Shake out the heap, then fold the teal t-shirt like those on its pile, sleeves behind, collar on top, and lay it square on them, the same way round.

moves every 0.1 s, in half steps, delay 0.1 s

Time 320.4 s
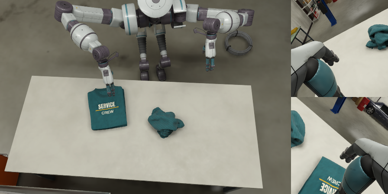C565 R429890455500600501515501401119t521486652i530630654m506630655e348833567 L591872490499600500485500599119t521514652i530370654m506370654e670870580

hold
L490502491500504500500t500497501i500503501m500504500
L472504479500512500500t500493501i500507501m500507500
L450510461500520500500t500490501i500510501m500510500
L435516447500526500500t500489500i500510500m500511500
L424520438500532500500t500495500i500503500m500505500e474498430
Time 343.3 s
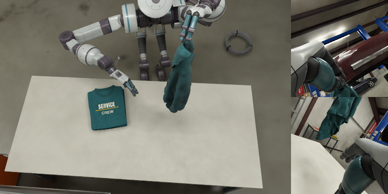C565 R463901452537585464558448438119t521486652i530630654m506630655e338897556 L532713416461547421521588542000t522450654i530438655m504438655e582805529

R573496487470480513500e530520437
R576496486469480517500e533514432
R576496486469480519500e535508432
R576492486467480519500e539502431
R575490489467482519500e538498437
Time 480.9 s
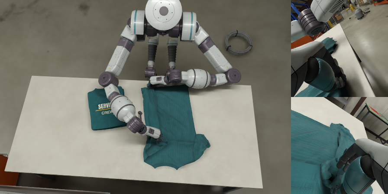C565 R501939378499600500597501475047t521524653i530592655m506592655e419911473 L498950482474596500596526501000t519451654i531437655m506437654e648930489

R500550516
R502544509
R499532504
R500518500
R500508500
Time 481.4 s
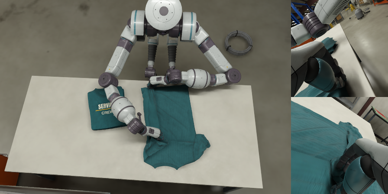C565 R501948381500600500598500480047t521524653i530592655m506592655e418917475 L498950482474596500596526501000t519451654i531437655m506437654e648930489

hold
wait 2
Ri500498500m500499500
Rt500504500i500494500m500495500
Rt500505500i500493500
Ri500493500m500495500
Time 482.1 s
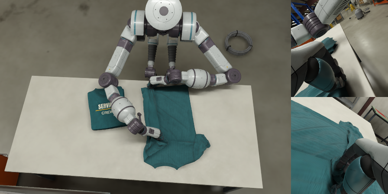C565 R501949381500600501598500480045t521525653i530590655m506590655e418917475 L498950482474596500596526501000t519451654i531437655m506437654e648930489

Rt500504500i500493500m500495500
Rt500504500i500493500m500495500
Rt500504500i500493500m500495500
Rt500504500i500493500m500495500
Rt500505500i500493500m500495500
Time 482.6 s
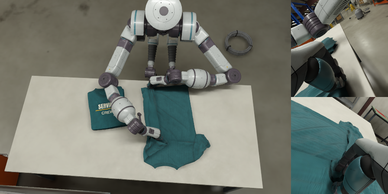C565 R501949381500600501598500480027t522532653i530577655m506582655e418917475 L498950482474596500596526501000t519451654i531437655m506437654e648930489

Rt500505500i500493499m500495500
Rt500505500i500493499m500494500
Rt500505500i500493500m500494500
Rt500505500i500495500m500494500
Rt500505500i500494500m500494500
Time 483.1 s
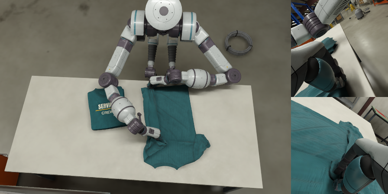C565 R501949381500600501598500480012t522538653i530568655m506574655e418917475 L498950482474596500596526501000t519451654i531437655m506437654e648930489

Rt500505500i500494499m500494500
Rt500506500m500494500
Rt500506500m500494500
Rt500507499m500494499
Rt500508499
